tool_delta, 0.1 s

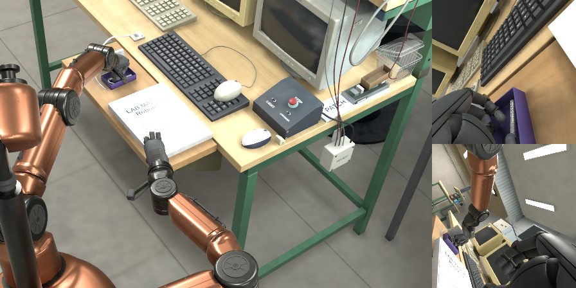R -78 1271 1236, -5 66 75, -24 -74 63, 24, tips 12 21 105, 18 58 105, 3 58 105, -10 58 102. L -209 1387 1665, -8 98 15, -43 11 -90, 9, tips 14 -24 90, 15 -55 91, 5 -37 62, -8 -34 56. Camera 1399, 5 71 70, 100 -8 0

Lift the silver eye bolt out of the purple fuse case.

R500500500500500500501t500500500i500500500m500499500 L500497502499500500499t500501501i500500500m500500500r500500499
